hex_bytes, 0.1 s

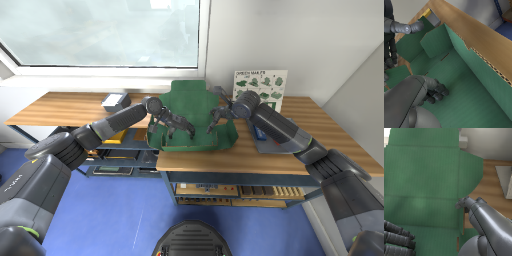R 77 434 430, -56 83 -8, 20 23 95, 96, tips 15 -37 107, 23 128 108, 2 132 107, -12 131 104, -31 125 83. L -53 505 407, 1 100 6, -100 1 0, 90, tips 17 8 124, 21 -98 125, 4 -97 124, -12 -99 122, -28 -99 105. Base. Head 0 42. Camera 520, 0 73 68, 100 0 0

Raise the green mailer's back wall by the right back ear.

7FB7F880A7F67FE7FF000800800800800800800800800800800800800800800800800800800800800800175800800800800800800800800800800800800800800800800800800800800
